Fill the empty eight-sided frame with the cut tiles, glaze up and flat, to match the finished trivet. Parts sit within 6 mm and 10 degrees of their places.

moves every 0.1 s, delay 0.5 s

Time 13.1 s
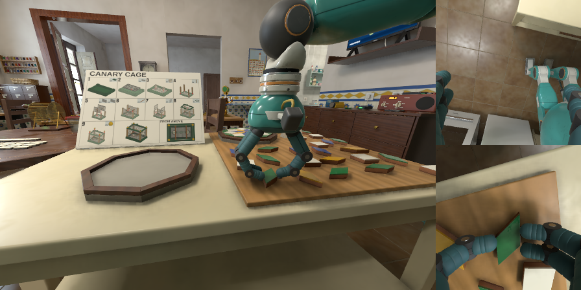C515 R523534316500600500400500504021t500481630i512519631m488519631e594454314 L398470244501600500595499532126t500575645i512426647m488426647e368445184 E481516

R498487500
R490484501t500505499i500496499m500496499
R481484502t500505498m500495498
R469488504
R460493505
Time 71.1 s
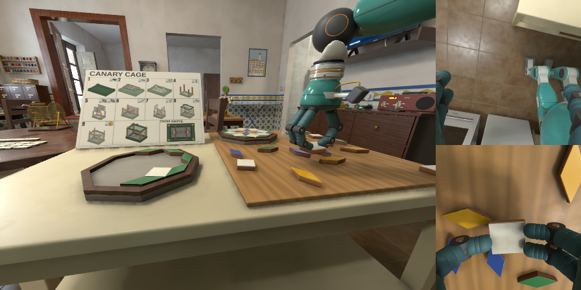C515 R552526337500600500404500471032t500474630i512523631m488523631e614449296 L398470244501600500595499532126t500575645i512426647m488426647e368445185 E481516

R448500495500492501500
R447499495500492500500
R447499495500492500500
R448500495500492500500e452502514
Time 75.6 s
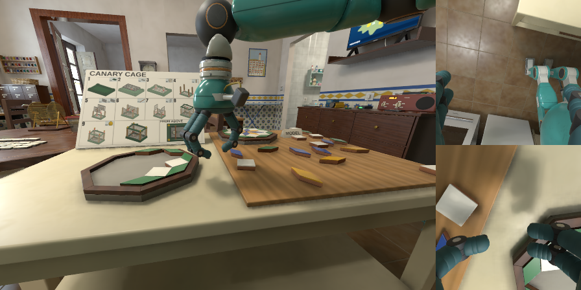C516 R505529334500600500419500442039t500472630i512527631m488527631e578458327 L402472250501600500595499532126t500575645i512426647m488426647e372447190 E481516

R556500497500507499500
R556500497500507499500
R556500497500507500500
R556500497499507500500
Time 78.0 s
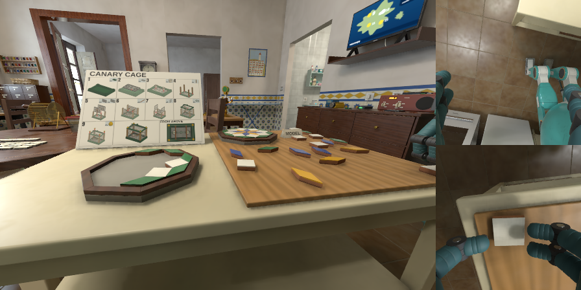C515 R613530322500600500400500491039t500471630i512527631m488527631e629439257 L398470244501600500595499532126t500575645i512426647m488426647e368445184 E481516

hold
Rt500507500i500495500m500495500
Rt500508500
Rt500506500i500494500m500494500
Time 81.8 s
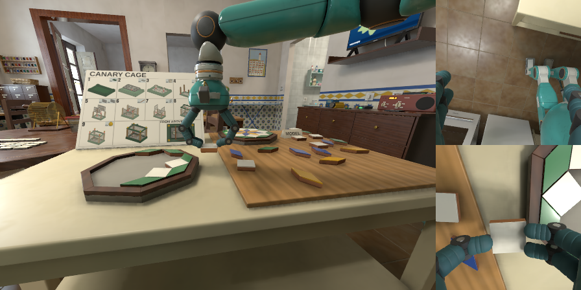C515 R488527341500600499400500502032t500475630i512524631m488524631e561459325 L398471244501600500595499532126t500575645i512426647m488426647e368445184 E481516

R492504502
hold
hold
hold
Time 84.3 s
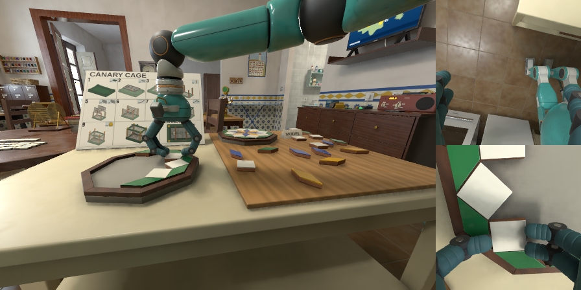C515 R472533343500600500400500505035t500473630i512525631m488525631e543464325 L398471244501600500595499532126t500575645i512426647m488426647e368445184 E481516

R503488500t500505500i500495500m500495500
R513488502t500504499i500498499m500498499
R525493504t500505498i500497498m500497498
R537496505500499500500t500499499i500499499m500499499e535492501
R544498506t500501500i500498500m500498500
R549499507500499500500t500502499i500497499m500497499
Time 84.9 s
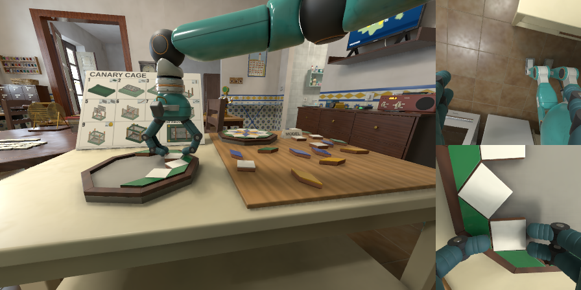C515 R472531343500600500400500505037t500472630i512527631m488527631e544462325 L398471244501600500595499532126t500575645i512426647m488426647e368445184 E481516

R552501508t500504499i500496499m500496499
R554500508500498499500t500499500i500500501m500500501
R554500508t500501500i500499500m500499500e544494488
R554500508t500499502i500501501m500501501e543493485
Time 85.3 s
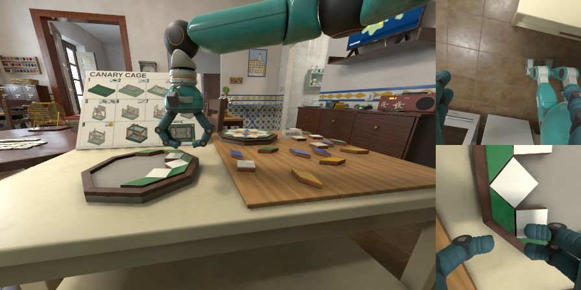C515 R484528345500600501400500504030t500476628i512524630m488524630e558459325 L398471244501600500595499532126t500575645i512426647m488426647e368445184 E481516

R554500508499499500500e543494482
R554500508t500499501e539495481
R554501508500499500500e536496480
R551501507500498500500e532494479
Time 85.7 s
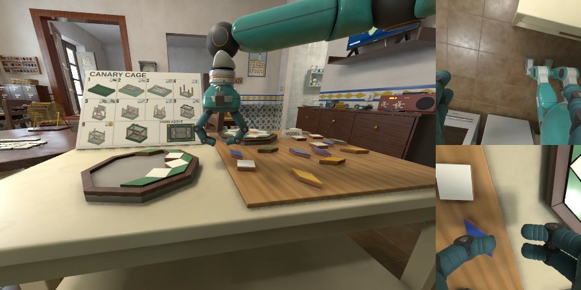C515 R507528348500600501400500502026t500478628i512521630m488521630e578458321 L398471244501600500595499532126t500575645i512426647m488426647e368445184 E481516

R548501507
R541502506500499499500
R534502506
R524504504500499500500
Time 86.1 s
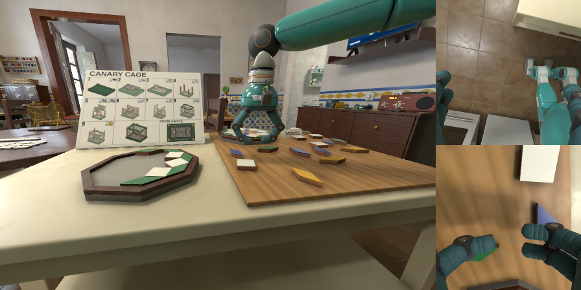C515 R530528351500600500400500501027t500477630i512521630m488521630e596455313 L398470244501600501595499532126t500575645i512426647m488426647e368445184 E481516

R516505503
R508503501
hold
hold
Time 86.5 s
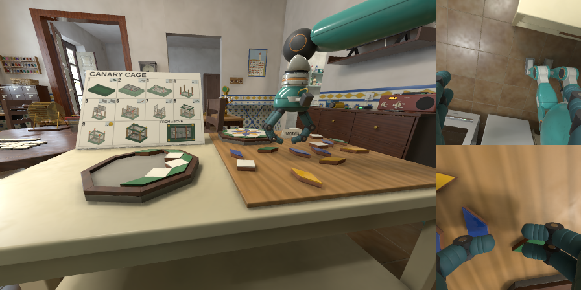C515 R550528354500600500400500499027t500477629i512521630m488521630e606454306 L398470244501600500595499532126t500575645i512426647m488426647e368445184 E481516

hold
R500506500500499500500
R501511499500498500500
R501512499
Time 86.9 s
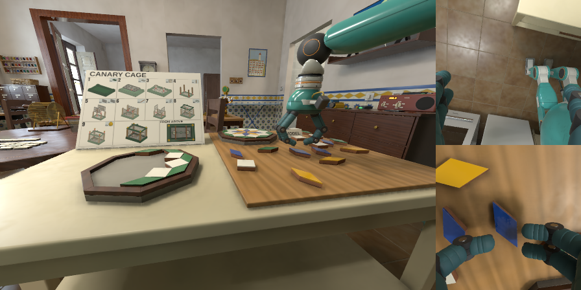C515 R556530355500600500400500498027t500477629i512521630m488521630e608454304 L398470244501600500595499532126t500575645i512426647m488426647e368445184 E481516

R500509500
R500505500
hold
hold
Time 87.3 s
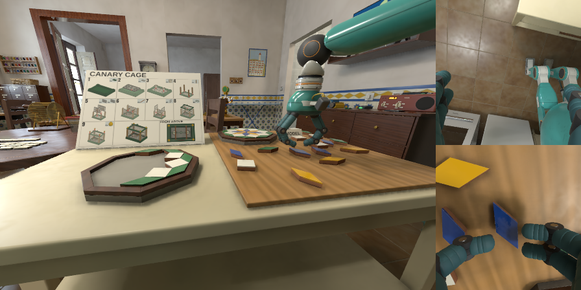C515 R556532355500600500400500496027t500477629i512521630m488521630e608455304 L398470244501600500595499532126t500575645i512426647m488426647e368445184 E481516

Rt500505500i500496500m500496500
Rm500495500
Rt500505500i500495500
Rt500501500i500495500m500498500
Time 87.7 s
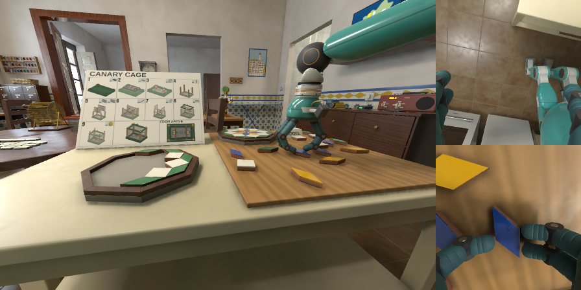C515 R556534354500600500400500496027t500477629i512521630m488521630e607455304 L398470244501600500595499532126t500575645i512426647m488426647e368445184 E481516

Rt500500499i500499500m500499500
Rt500502498i500498499m500498499
R500499500t500503497i500498498m500497498
R500494500t500504498i500497498
R498487500t500505498i500496498m500495498
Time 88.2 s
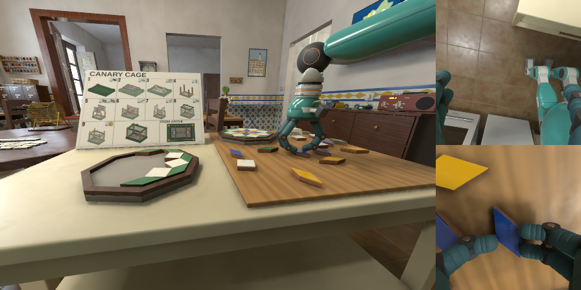C515 R556534354500600500400500496021t500481630i512518631m488518631e608455304 L398470244501600500595499532126t500575645i512426647m488426647e368445184 E481516

R490484497500498500500
R480484494500495499500
R468488490500493499500t500506497
R460493488500491500500e482498514
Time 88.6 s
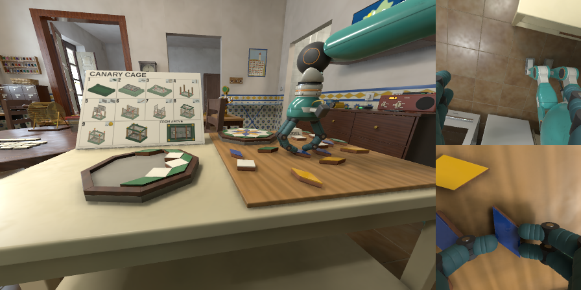C515 R556534354500600500400500496021t500480629i512518630m488518630e608455304 L398470244501600500595499532126t500575645i512426647m488426647e368445184 E481516

R454498486500490500500
R450499485500490500500
R448500484500489500500
R448500484500489501500
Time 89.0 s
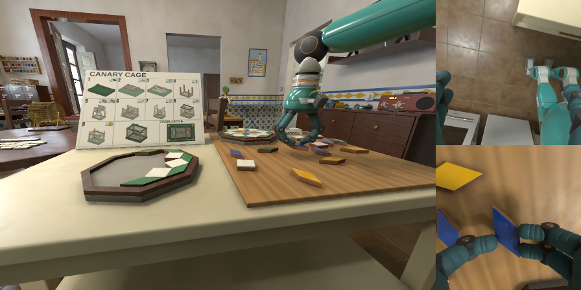C515 R550527353500600500400500491020t500480630i512518630m488518630e605454306 L398470244501600500595499532126t500575645i512426647m488426647e368445184 E481516

R449500484500490500500e464502518
R450500484500490500500
R449500484500490500500
R448500485500490501500
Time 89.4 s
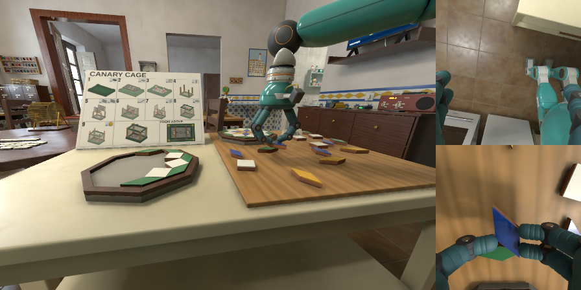C515 R530526347500600500403500477020t500480630i512518630m488518630e593455315 L398470244501600500595499532126t500575645i512426647m488426647e368445184 E481516

R448500485500490501500e455502510
R450500484500490500500
R452500485500490500500
R454501486500489500500
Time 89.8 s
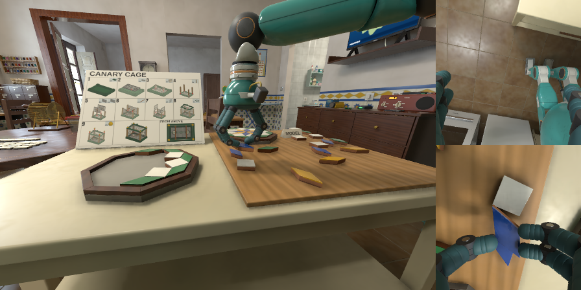C515 R507526340500600500408500462020t500480630i512518630m488518630e576457322 L398470244501600500595499532126t500575645i512426647m488426647e368445184 E481516

R461503488500489501500
R468504490500490501500
R478505493500492500500
R485505496500495500500
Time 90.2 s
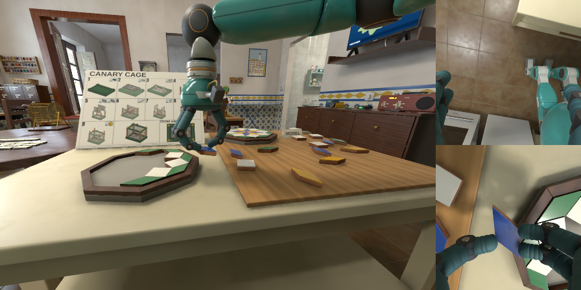C515 R485526333500600500414500448020t500480630i512518630m488518630e556458325 L398470244501600500595499532126t500575645i512426647m488426647e368445184 E481516

R493504498500497501500
Re498497500
hold
hold
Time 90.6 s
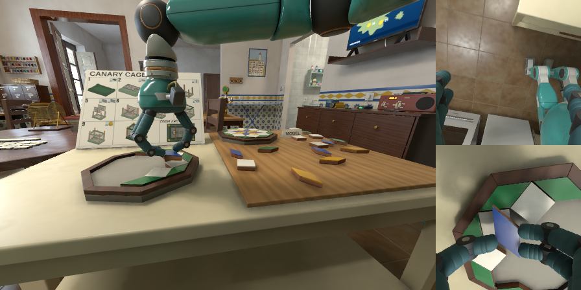C515 R469528328500600500423500436020t500480630i512518630m488518630e542461325 L398470244501600500595499532126t500575645i512426647m488426647e368445184 E481516

R499502502
R498504503
R499506501
R500507500
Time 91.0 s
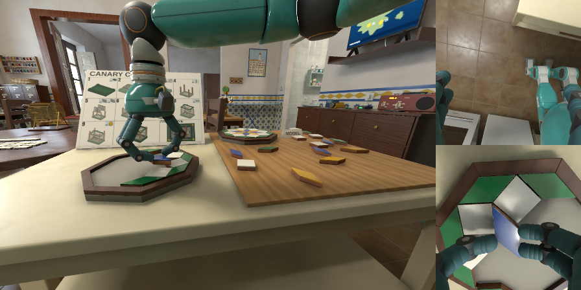C515 R467529328500600500426499433020t500480630i512518630m488518630e541461325 L398470244501600500595499532126t500575645i512426647m488426647e368445184 E481516

R501506499
R501505499501501499500
hold
R500501500500500500500i500496498m500496499
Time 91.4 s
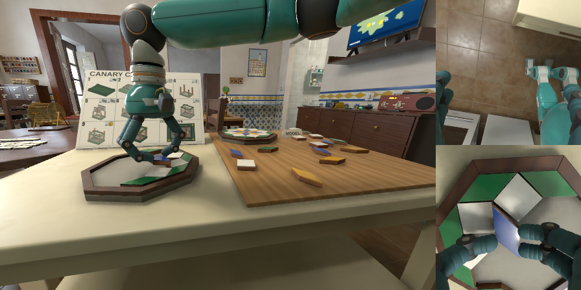C515 R466530328499600500426499433020t500480630i512518630m488518630e540462325 L398470244501600500595499532126t500575645i512426647m488426647e368445184 E481516

hold
R501500500
Rt500504498i500497499m500497499
Rt500501499i500499499m500499499
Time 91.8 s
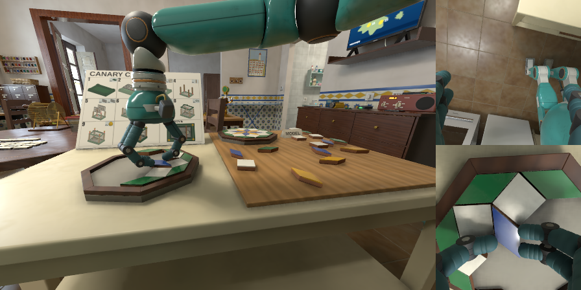C515 R466533328500600500426500433020t500480630i512518630m488518630e540463325 L398470244501600500595499532126t500575645i512426647m488426647e368445184 E481516

Rt500499500i500501500m500501500
Rt500498500i500502500m500502500
Rt500497500i500503500m500503500
Rt500498500m500503500
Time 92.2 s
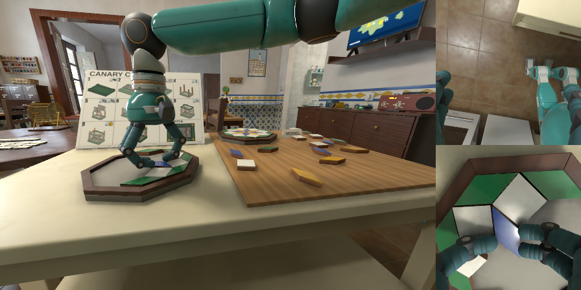C515 R467533328500600500426500433020t500480630i512518630m488518631e540463325 L398470244501600500595499532126t500575645i512426647m488426647e368445184 E481516

hold
hold
R500499500
R500493500
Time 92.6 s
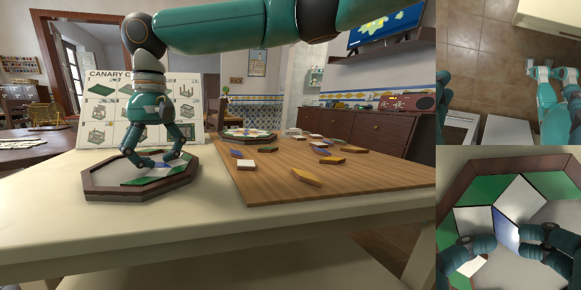C515 R467533328500600500426500433024t500479630i512519630m488519631e540463325 L398470244501600500595499532126t500575645i512426647m488426647e368445184 E481516

R502488500i500501500m500501500
R512488501500499500500
R524492502500497500500e524490502
R535496504500494500500
R541499505500493500500
R546501504500493500500
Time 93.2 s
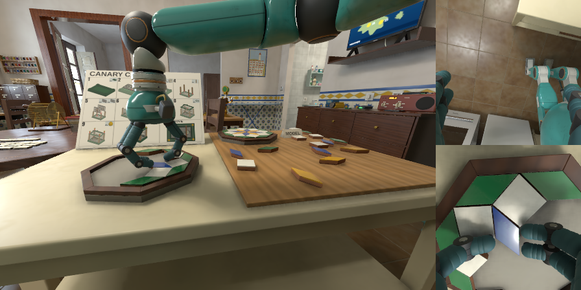C515 R467531328500600500426500433026t500478629i512521630m488521631e541462325 L398470244501600500595499532126t500575645i512426647m488426647e368445184 E481516

R550500505500493500500
R551500505500492499500
R551500505500492499500e547493489
R550500505500493500500e545493486
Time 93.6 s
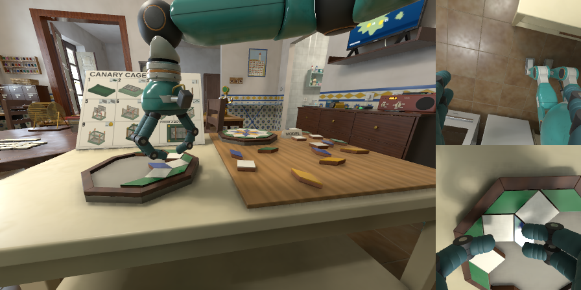C515 R478528329500600500430500429027t500477629i512522630m488522631e555460325 L398471244501600500595499532126t500575645i512426647m488426647e368445184 E481516

R550500505499493500500e544493483
R551500505499493499500
R550500505500493499500
R550500505500492500500
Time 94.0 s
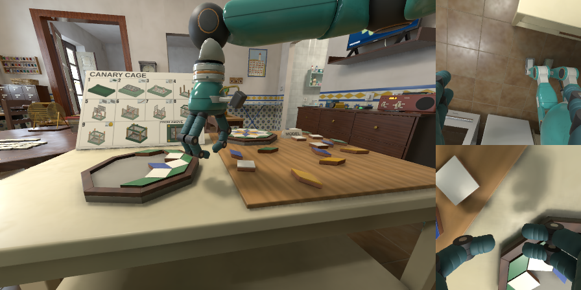C515 R497528331500600500437500422027t500477629i512522630m488522631e571459323 L398471244501600500595499532126t500575645i512426647m488426647e368445184 E481516

R550500506500492500500
R551500506500493500500
R550500505500493500500
R548501505500493499500
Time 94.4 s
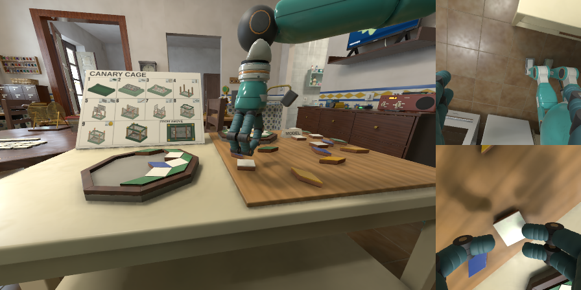C515 R521528333500600500447500415027t500477629i512522630m488522631e595455314 L398470244501600500595499532126t500575645i512426647m488426647e368445184 E481516

R545501505501493499500
R539502504501492500500
R532503503500492500500
R523504502500494500500
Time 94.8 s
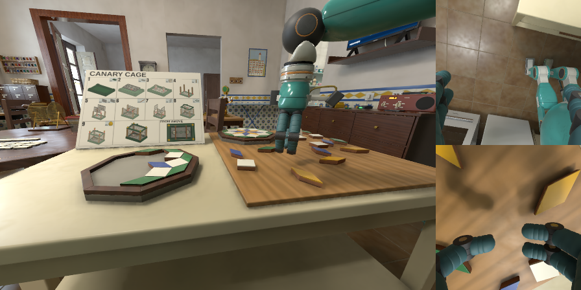C515 R544528335499600500457500410027t500477629i512522630m488522631e610452301 L398470244501600500595499532126t500575645i512426647m488426647e368445184 E481516

R515504502500496499500
R507503501
hold
hold
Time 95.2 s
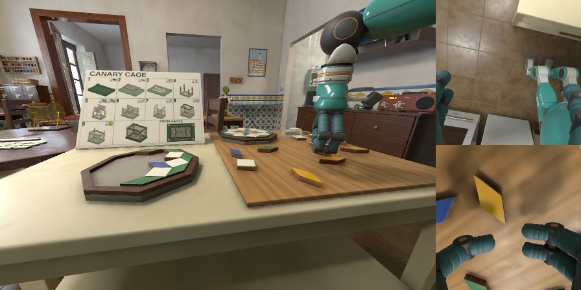C515 R562528337500600500467500405027t500477629i512522630m488522631e618449290 L398470244501600500595499532126t500575645i512426647m488426647e368445184 E481516

R500500500
R500501500
R500505501
R499510502
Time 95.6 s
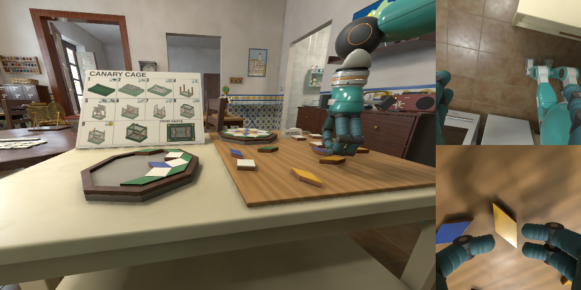C515 R567530337500600500472500404027t500477629i512522630m488522631e619449289 L398470244501600500595499532126t500575645i512426647m488426647e368445184 E481516

R500511501
R500508500
R500504500
hold
hold
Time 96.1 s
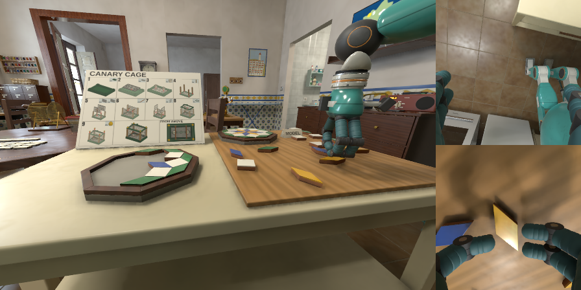C515 R567531338500600500472500404027t500477629i512522630m488522631e619449289 L398470244501600500595499532126t500575645i512426647m488426647e368445185 E481516

Rt500505500i500496500m500495500
Ri500495500
Rt500505500m500495500
Rt500501500i500495500
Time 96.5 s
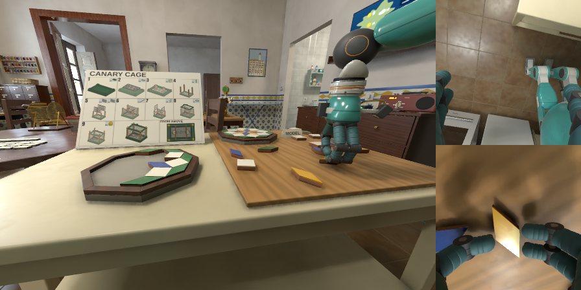C515 R567534338500600500472500404027t500477629i512522630m488522631e619450290 L398470244501600500595499532126t500575645i512426647m488426647e368445184 E481516

R500501500t500500499i500499499m500499499
Rt500502497i500498498m500497498
Rt500504497i500497498m500496498
hold
R500499500t500505498i500496499
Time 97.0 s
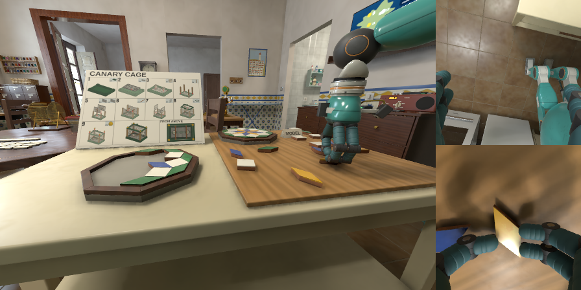C515 R567534338500600500472500404021t500481630i512518631m488518631e619450290 L398470244501600500595499532126t500575645i512426647m488426647e368445184 E481516

R500493500
R498487500
R490484500t500506497
R480485499500499500500
R468489498500497500500e487500517
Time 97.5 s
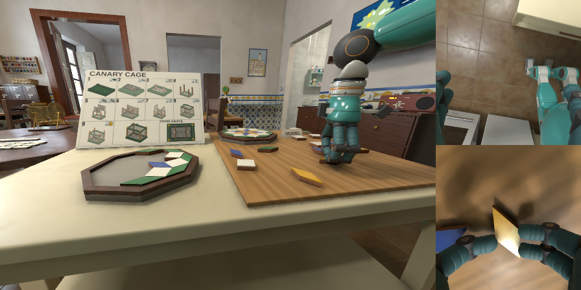C515 R567534338500600500472500404021t500480629i512518630m488518630e619450290 L398470244501600500595499532126t500575645i512426647m488426647e368445184 E481516

R459493498500497500500
R453496499500497500500
R450499498499497500500
R449500498499497501500
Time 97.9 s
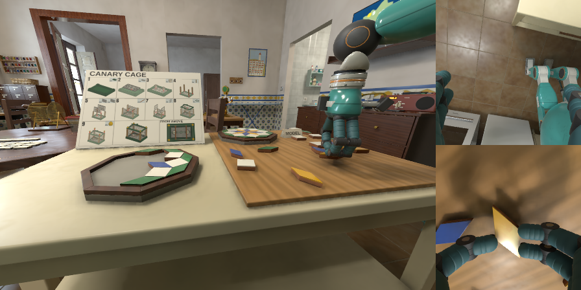C515 R566529338500600500472500404020t500480629i512518631m488518631e619449290 L398470244501600500595499532126t500575645i512426647m488426647e368445184 E481516

R448500498500497501500
R449500498500497500500
R449500498500497500500e460505526
R449500498500497500500e457503523
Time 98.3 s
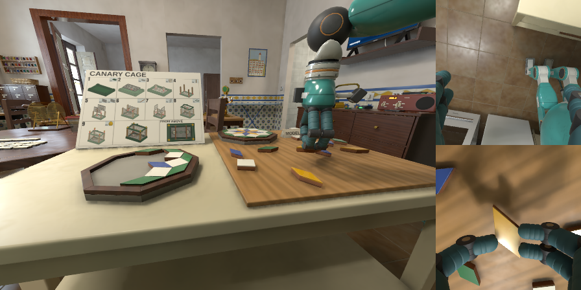C516 R553528342500600500476500403020t500480629i512518631m488518631e615453304 L402472250501600500595499532126t500575645i512426647m488426647e372447190 E481516

R449500498500496500500
R449500498500496501500
R449500498501497501500
R449500497501497500500
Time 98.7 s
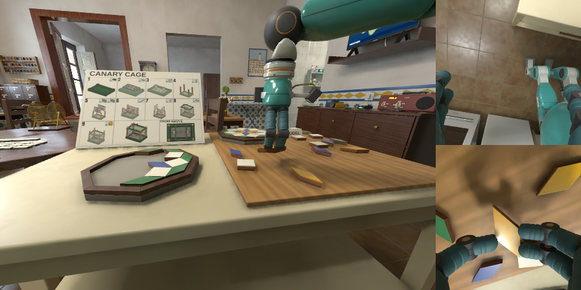C516 R528528341500600500481500402020t500480629i512518631m488518631e596457320 L402472250501600500595499532126t500575645i512426647m488426647e372447190 E481516

R449499498500497500500e451503508
R450500498500497501500e453500504
R454501498500497501500i500495498e457502501
R461502498500497500500
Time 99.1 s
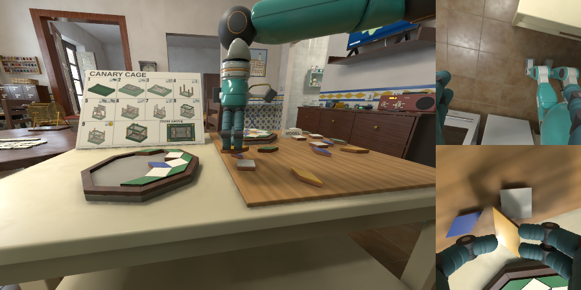C515 R502526336500600500486500401020t500480629i512518631m488518631e572458323 L398470244501600500595499532126t500575645i512426647m488426647e368445184 E481516

R469505499500497500500
R477505500501497501500
R485505499
R493503499
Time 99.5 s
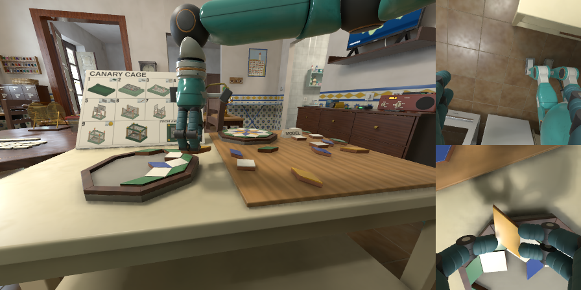C515 R480526335500600500491500400020t500480629i512518631m488518631e552459325 L398470244501600500595499532126t500575645i512426647m488426647e368444184 E481516

R498502500500500500500
hold
hold
R500502500
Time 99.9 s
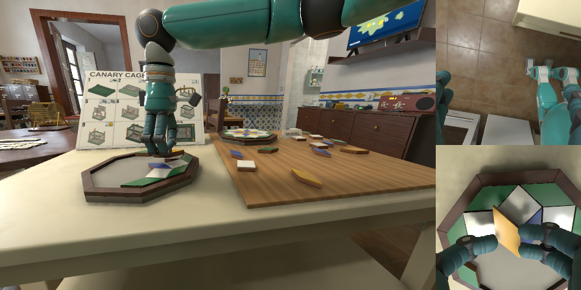C515 R468529334500600500495500400020t500480629i512518631m488518631e541462324 L398471244501600500595499532126t500575645i512426647m488426647e368445184 E481516

R499504500
R499506500
R500507500
R501507500
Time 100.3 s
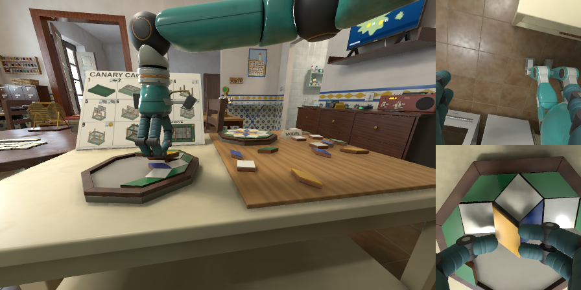C515 R467530334500600500495500400020t500480629i512518631m488518631e540463324 L398471244501600500595499532126t500575645i512426647m488426647e368445184 E481516

R501505500
hold
hold
hold
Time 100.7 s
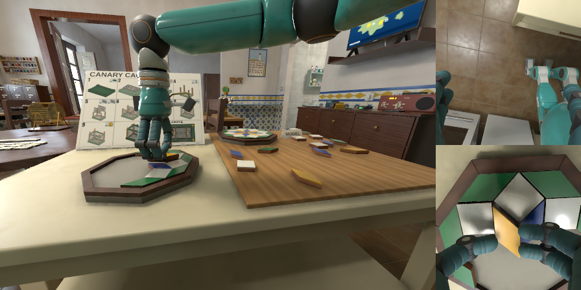C515 R466531334500600500495500400020t500480629i512518631m488518631e540464324 L398471244501600500595499532126t500575645i512426647m488426647e368445184 E481516

Rt500503499i500497499m500498500
Rt500501500i500499500m500499500
Rt500498500i500502500m500502500
Rt500497500i500503500m500503500
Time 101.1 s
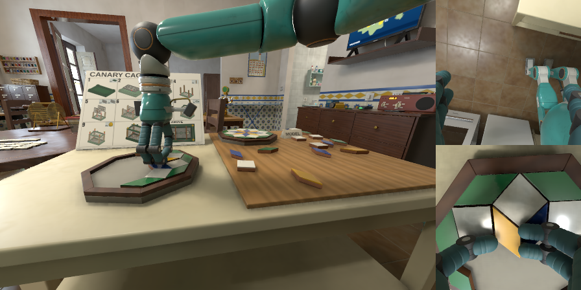C515 R467533334500600500495500400020t500480629i512518631m488518631e540465324 L398471244501600500595499532126t500575645i512426647m488426647e368445184 E481516

hold
Rm500502500
hold
hold
R500497500
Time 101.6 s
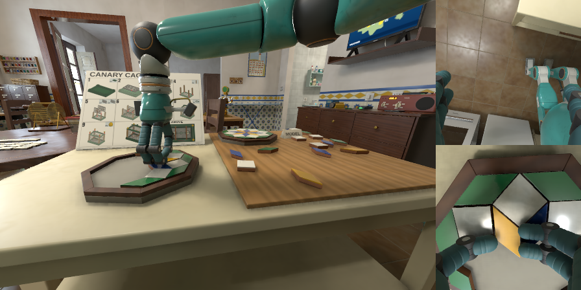C515 R467533334500600500495500400023t500479630i512519631m488519631e540465324 L398471244501600500595499532126t500575645i512426647m488426647e368445184 E481516

R501490500
R507487503i500501500m500501500
R518491507
R530495511500501500500
R539498515e534494503
R545499517500502500500e539494501
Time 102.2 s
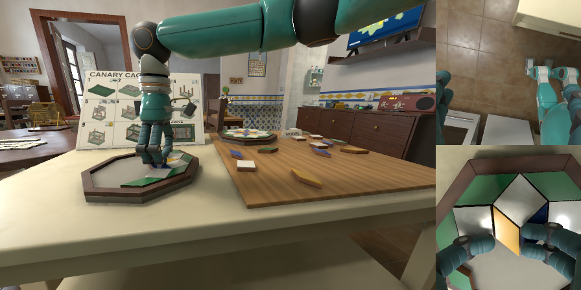C515 R467532334500600500495500400026t500477630i512521631m488521631e540464324 L398471244501600500595499532126t500575645i512426647m488426647e368445184 E481516

R548499518e543496498
R550499520500502500500e544497495
R552501520e542498493
R551500519e540497491
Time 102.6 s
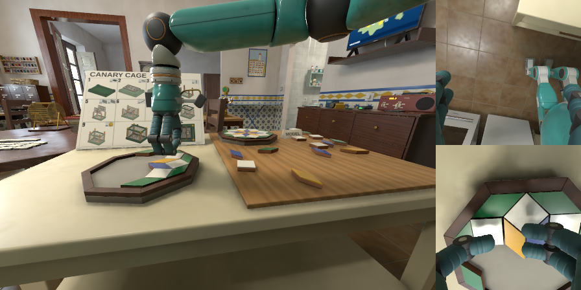C515 R476528338500600500494500400027t500477630i512522631m488522631e552461325 L398471244501600500595499532126t500575645i512426647m488426647e368446184 E481516

R551500519500501500500e538495489
R550501519500502500500
R548500519500502500500
R543502517500502499500
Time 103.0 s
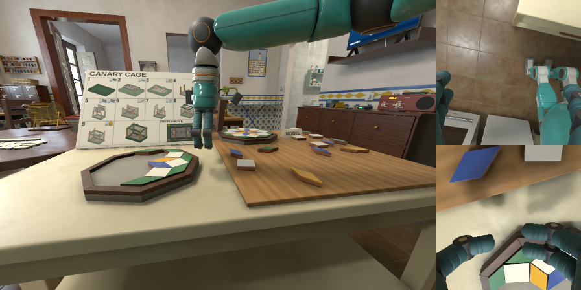C515 R497528346500600500492500400027t500477630i512522631m488522631e571459324 L398470244501600500595499532126t500575645i512426647m488426647e368445184 E481516

R535502514500502499500
R527503510
R519504507500501500500
R512504505
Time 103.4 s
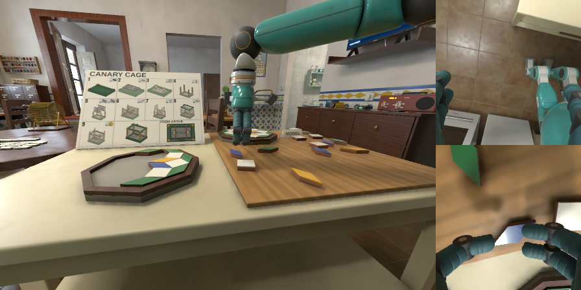C515 R517528353499600500490500400027t500477630i512522631m488522631e583458320 L398470244501600500595499532126t500575645i512426647m488426647e368445184 E481516

hold
hold
hold
R500506499
